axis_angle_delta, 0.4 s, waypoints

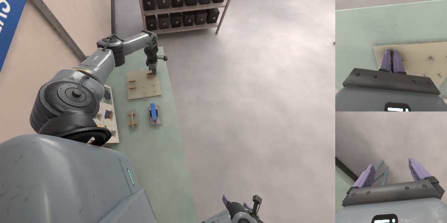R 398 -280 52, 18 15 -97, 68 -73 1, 94. L 396 662 21, 0 0 -100, -55 -84 0, 9. Base. Head 62 69. Camera 186 49 833, 17 32 -93, 88 -47 0

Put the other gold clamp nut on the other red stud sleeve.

right position: 0.0 0.0 0.0
left position: -0.9 -1.7 3.6; rotation: 0.01 0.00 1.00 15.7; gripper: 0.7
head: -0.1 0.0
